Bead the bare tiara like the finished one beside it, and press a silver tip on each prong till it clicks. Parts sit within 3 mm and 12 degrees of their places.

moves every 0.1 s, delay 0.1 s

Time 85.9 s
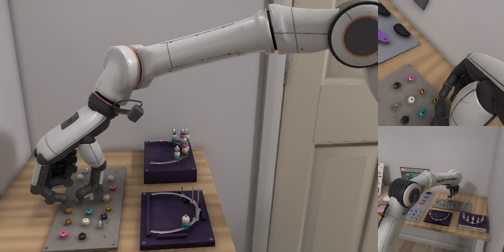C521 R444604413501600500406501465002t524549654i526584656m509561605r486557594l470555584e572518406

hold
hold
hold
hold
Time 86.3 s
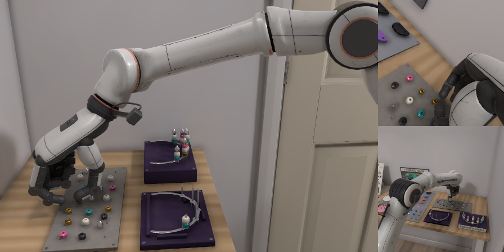C521 R444605413500600500406500465002t524549654i526584656m509561605r486557594l470555584e572518406

R501499499
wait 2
R501500499
R499504497
R497508495
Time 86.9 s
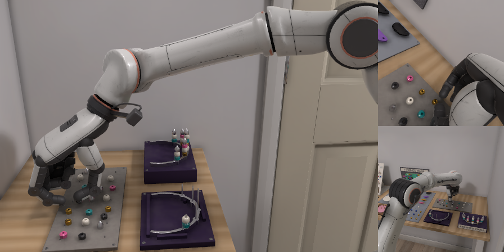C521 R444605413500600500406500465002t524549654i526584656m509561605r486557594l470555584e572518406

R498508496
R500505498t500502500i500498500
R501502499t500505500i500495500
R501501500
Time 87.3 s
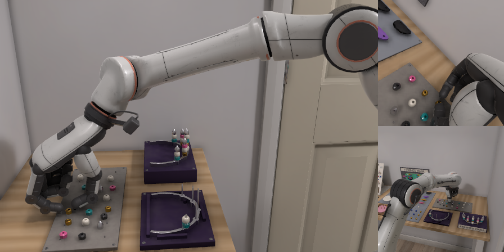C521 R442608412500600500406500465002t525549654i526584656m509561605r486557594l470555584e570519406

R501500500t500504500i501495500
Rt500498500i501495500
Ri501495500
Rt500500499i500499499
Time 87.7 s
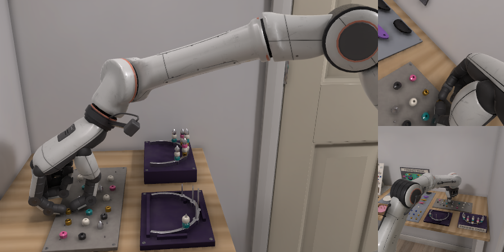C521 R442609412500600500406500465000t524553655i526579657m509561605r486557594l470555584e570519406

Rt500504499i500498498m500500499r500500498l500500499
Rt500506498i500497497m500500495r500500496l501500496
R501497500t501506498i501495497r500500496
R501492500t501507497m500500495r500500496l501501496
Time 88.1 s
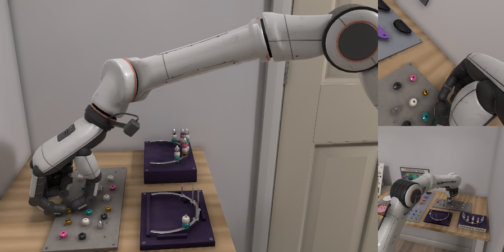C521 R442609411500600500406500465000t524552655i526578657m509561603r486557592l470556583e570519406

R503486501m500500496r500500496l501501496
R512480500m500500496r500500496
R523479498500501500500m500500496r499501496l500501497
R536480495500503500500m500500496r499501496l500501497
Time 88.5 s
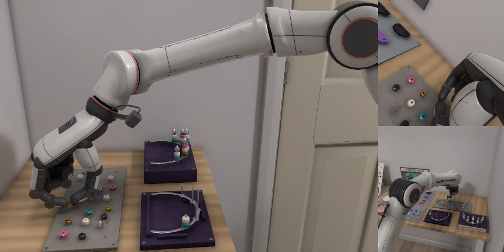C521 R444604412500600500406500465000t524552655i527578657m509562597r486557586l471557578e573517406

R546483494500503499500m500500496r499501496l500501497
R551485494500503499500m500500496r500501496l500501497
R552487494500504499500
R553490494500504499500m500502498r500502498l500501498
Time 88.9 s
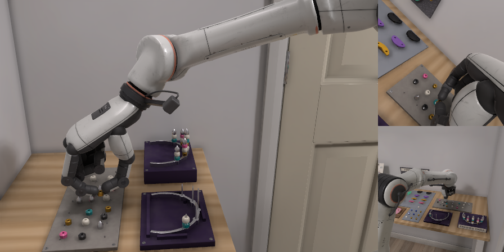C521 R462597409499600500405499470000t524553655i527578657m509562592r486558582l470558574e591506402

R553492494500503499500
R554493494500503498500
R553494494500503498500m500501499r499502499
R551496494500503498500
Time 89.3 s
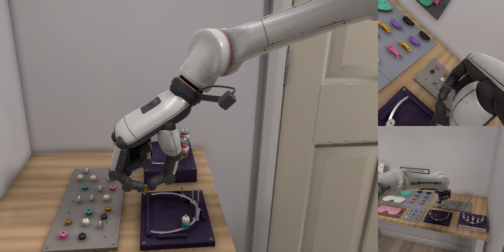C521 R485593407498600500403498475000t524553655i527578657m509563590r486560580l469559572e614499397

R546498495500503498500
R534502496500502498500
R520504498500501498500
R508503500
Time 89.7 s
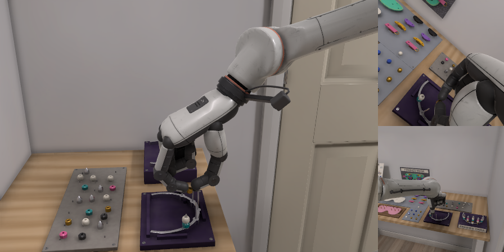C521 R504592404498600500402498480000t524553655i527578657m509564589r485561579l469559572e633498392

R502501500
R500500500
hold
hold
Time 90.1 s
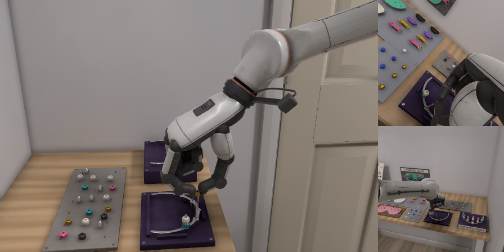C521 R506593404500600500402500480000t524553655i527578657m509564589r485561579l469559572e634498392

hold
hold
R500500501
hold
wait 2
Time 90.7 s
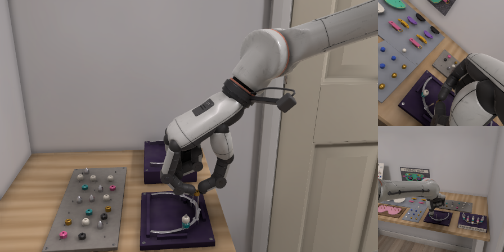C521 R506593404500600500402500480000t524553655i527578657m509564589r485561579l469559572e634498392

R500500499
R499501497
R499503496
R499504497
R500504499
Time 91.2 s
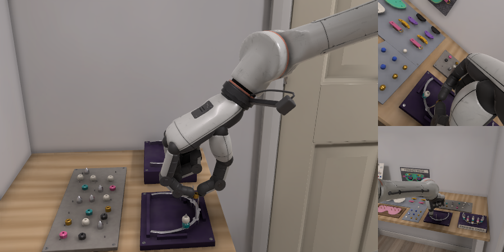C521 R506594403500600500402500480000t524553655i527578657m509564589r485561579l469559572e634498392

R500504500
R500505500
R501505500
R501505500
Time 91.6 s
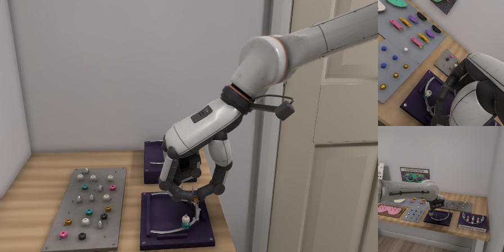C521 R506596403500600500402500480000t524553654i527578657m509564589r485561579l469559572e633498392

R501506500
R500506500
R500505500
R500505500
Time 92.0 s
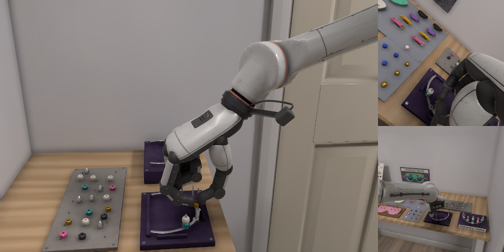C521 R506598403500600500402500480000t524553654i527578656m509564589r485561579l469559572e632498392

R500505500
R500504499
R500505499
R500505500
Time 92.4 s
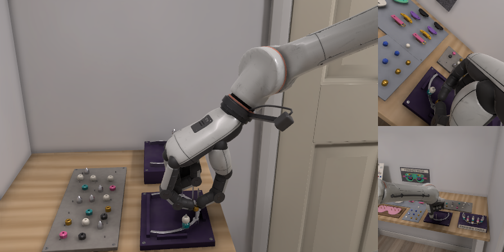C521 R506601403500600500402500480000t524553654i527578656m509564589r485561579l469559572e631498393

R500505500
R500505499
R500505499
R500505500i500495499
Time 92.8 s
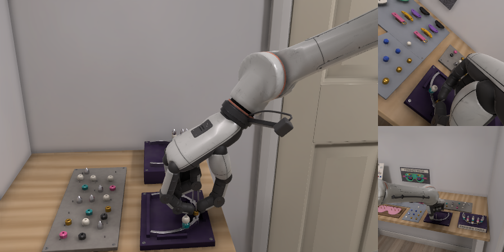C521 R506603403500600500402500480000t524553654i527578656m509564589r485561579l469559572e630498393

R500505500
R500505499t501505498i500496499
R500503499t500502499i500499499
R500502500t500499500i500501499
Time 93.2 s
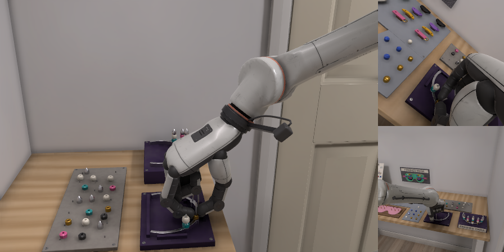C521 R506605403500600500402500480000t524553655i526578657m509564589r485561579l469559572e629498393

Ri500502499
Rt500498500i500503500
Rt500497500i500503500
Rt500496500i500503500
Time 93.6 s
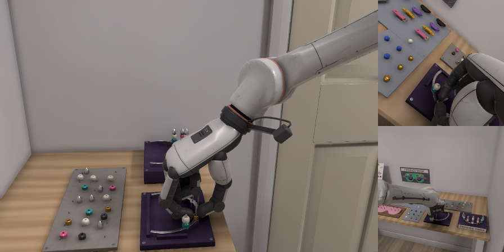C521 R506605403500600500402500480000t524551655i526580657m509564589r485561579l469559572e629498393

Rt501499500i500503500m500499505r500499502l500499502
R500498500m500499508r500497509l501497508
R500493500m500499508r500499507l500499506
R500485500i499501500m500500509r500499504l501499503
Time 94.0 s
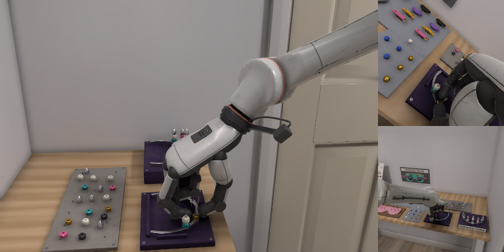C521 R506605403500600500402500480003t524549655i526584657m509563595r486559585l469557577e629498393

R499476501m500499507r500498505l501498504
R496470504m500498506l502498504
R486473513500498500500m500500503r500498505l501498504
R475480523500496499500m500500502r500500503l501500502
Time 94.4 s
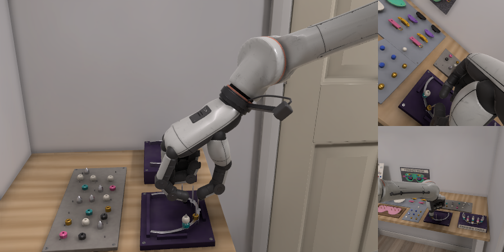C521 R504594404499600500402499480002t525549655i525585657m509561603r486557591l470555582e632498392

R466490530500495499500l500501502
R463496533500494500500
R462499535500494500500
R461502535500494501500
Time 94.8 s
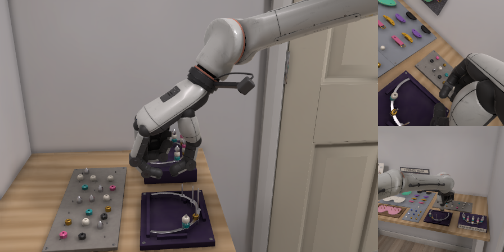C521 R490590417501600500404501471002t525549655i525585657m509561605r486557593l470556584e617498397

R462505534500494501500m499501501
R462508534500495501500
R462511534500495501500
R464513532500495501500
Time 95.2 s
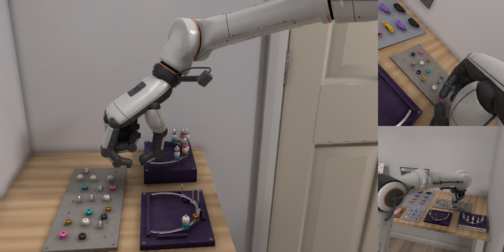C521 R473593433501600500407501463002t525549655i525585657m509562605r486557593l470556584e596504407

R467517530501495502500
R472521525501496502500
R482519516i501499500
R493514507500499501500
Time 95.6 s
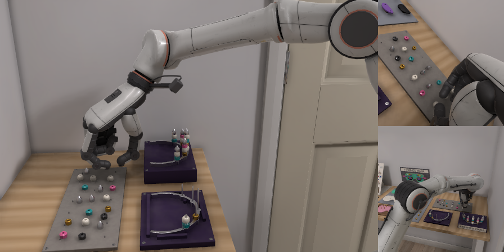C521 R459602445501600500410501456002t525549655i525585657m509562605r486557593l470556584e578516418

R499506502
hold
R501498499i499500500
hold
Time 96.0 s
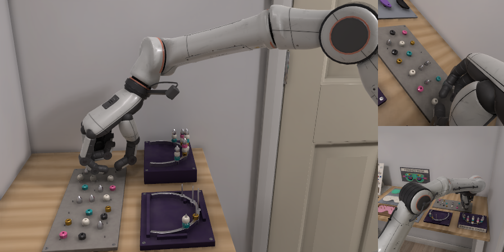C521 R458604446501600500410500456002t525549655i526584657m508562605r486557593l470556584e575519420

hold
hold
R501498498
R502498498
Ri501499500
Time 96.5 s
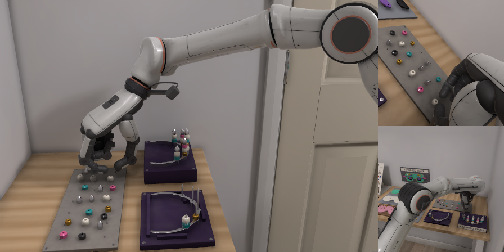C521 R458604446500600500410500456002t525549655i525585657m508562605r486557593l470556584e576519419

hold
hold
R498504497
R496508495i499500500
R498509496
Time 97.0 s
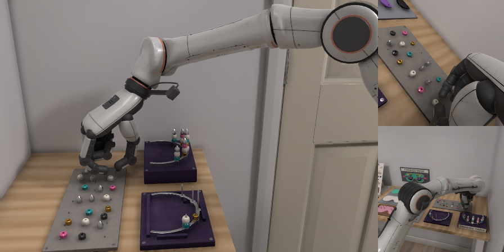C521 R458605446500600500410500456002t525549655i526584657m508562605r486557593l470556584e575519419

R500505499t500503500i500497500
R501503499t500505500i500495500
Ri500494500
Rt500504500i500494500
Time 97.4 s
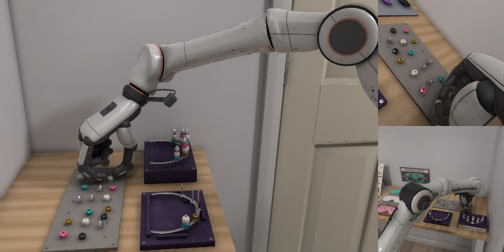C521 R457608445501600500410500456000t525552655i526582657m508562605r486557593l470556584e574519419

Rt500500499i500498499
Rt501503498i501496497m500500497r500501498l501500498
Rt501505496i501495495m500500495r500500496l501501496
R501498500i501495497r500500496
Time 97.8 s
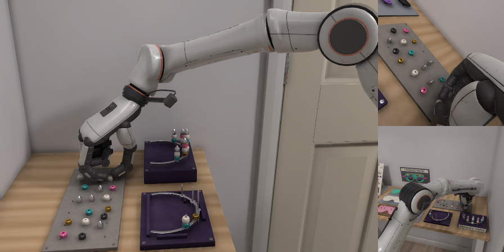C521 R457608445500600500410500456000t524552655i526580657m509562605r486557593l470556584e574519419

R501493500t501507497i501494498m500500495r500500496l501501496
R502486500i501494498m500500496r500500496l501501497
R509480494500501501500m500500496r500501496l500501497
R518478486500502501500m500500496r500501496l500501497
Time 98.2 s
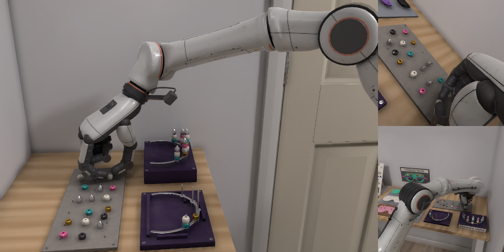C521 R457606445500600500410500456000t525552655i526580657m509562598r486557588l470557579e575519419

R529479476501504500500m500500496r500501496l500501497
R537482470501504499500m500500496r500501496l500501497
R540485468500504500500m500500496r500501496l500501497
R540488468500505500500
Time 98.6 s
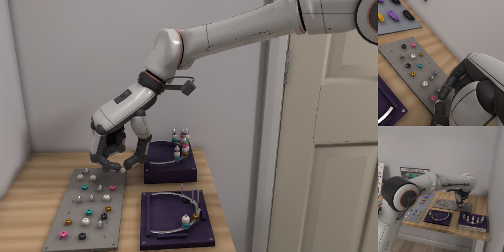C521 R468597435500600501408500460000t525552655i526580657m509562593r486558583l469558575e588508411

R541490467500505499500m500501497r499502498l500501498
R541491466499504499500
R541493466499504499500
R541494466500504499500
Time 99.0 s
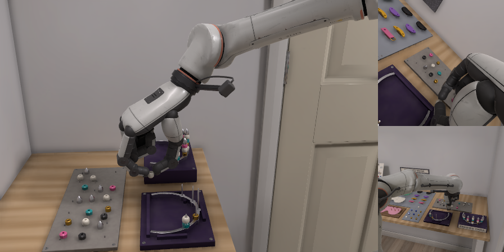C521 R485593421498600501405499467000t525552655i526580657m509563589r486560580l469560572e609500400

R540496468500504498500
R535498472499504498500
R526501479499503499500
R516504487
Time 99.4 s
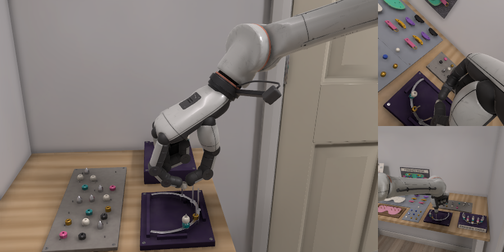C521 R502591407499600501403499474000t525552655i526580657m509563589r485560580l469560572e629498393

R507503494
hold
R500499500500500499500
hold
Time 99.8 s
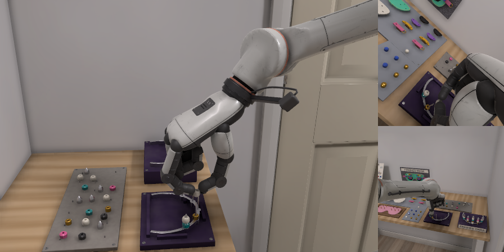C521 R506592404499600500403499475000t525552655i526580657m509563589r485560580l469560572e634498392

hold
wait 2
R499500500
R499501501
hold
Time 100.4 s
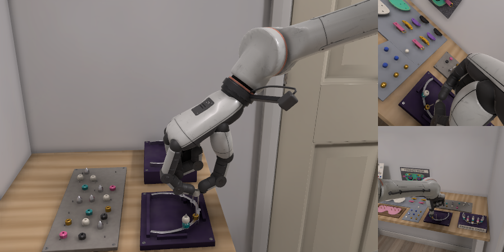C521 R506592404500600501403500475000t525552655i526580657m509563589r485560580l469560572e633498392

hold
hold
R501500499
R501501497
R501503495
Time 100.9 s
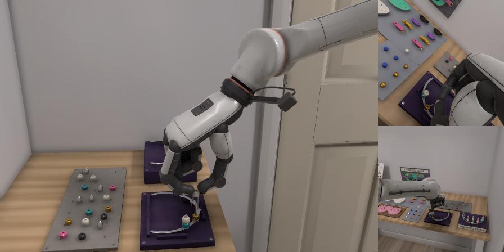C521 R506593404500600501403500475000t525552655i526580657m509563589r485560580l469560572e633498392

R500504497
R500505500
R500505501
R500505500
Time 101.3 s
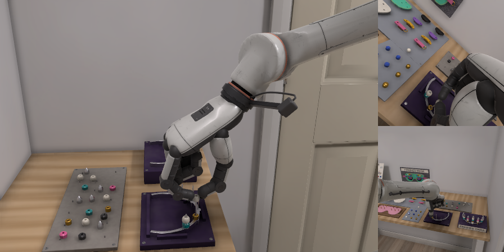C521 R506595403500600501403500475000t525552655i526580657m509563589r485560580l469560572e633498392

R500505500
R500505500
R501506500
R500506500
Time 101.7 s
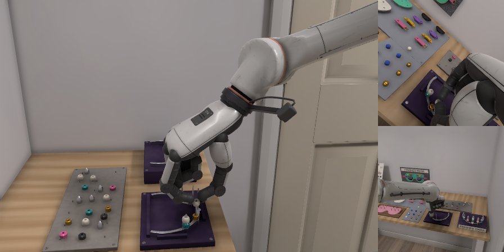C521 R506597403500600501403500475000t524552655i526579657m509563589r485560580l469560572e632498392

R500498500
hold
hold
hold
